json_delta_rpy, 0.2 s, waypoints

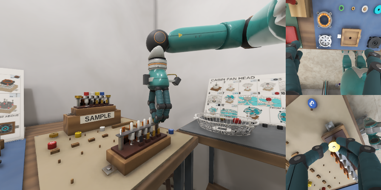R 365 -343 82, 1 0 -100, -90 44 -1, 16, tips 0 -18 145, 12 13 146, -12 17 147. L 423 285 272, 0 0 -100, 0 -100 0, 126, tips 0 75 145, 12 -74 147, -12 -74 147. Base. Head -46 1. Camera 159 -65 160, 70 -72 -2, -72 -70 0

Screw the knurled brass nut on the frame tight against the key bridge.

{"right": {"position": {"x": 0.6, "y": 1.4, "z": -0.2}, "rotation": {"roll": 0.0, "pitch": -0.1, "yaw": 0.2}, "grip": 0.17, "thumb": {"thumb_x": 0.0, "thumb_y": -3.0, "thumb_z": 0.0}, "index": {"index_x": 0.0, "index_y": 3.0, "index_z": 0.0}, "middle": {"middle_x": 0.0, "middle_y": 4.0, "middle_z": 0.0}}, "left": {"position": {"x": 0.2, "y": 0.4, "z": -0.2}}, "base": {"forward": 0.1, "left": -0.1, "turn_left": 0.0}, "head": {"pan": 0.1, "tilt": 0.1}}
